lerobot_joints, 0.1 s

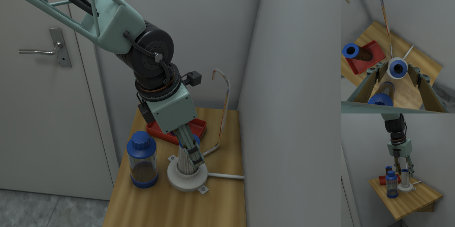R joints -38 47 91 -6 24 -166, 799 574 122, 27 15 -95, 48 -88 0, 76. Torso joints 143. Camera 812 83 711, -9 72 -69, 99 12 0
{"j1.pos": -37.7, "j2.pos": 47.0, "j3.pos": 90.8, "j4.pos": -6.4, "j5.pos": 24.4, "j6.pos": -165.7, "grip.pos": 43, "t1.pos": 143.4}

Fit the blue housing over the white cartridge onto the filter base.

{"j1.pos": -37.7, "j2.pos": 46.6, "j3.pos": 91.0, "j4.pos": -6.4, "j5.pos": 24.7, "j6.pos": -165.7, "grip.pos": 43, "t1.pos": 143.4}
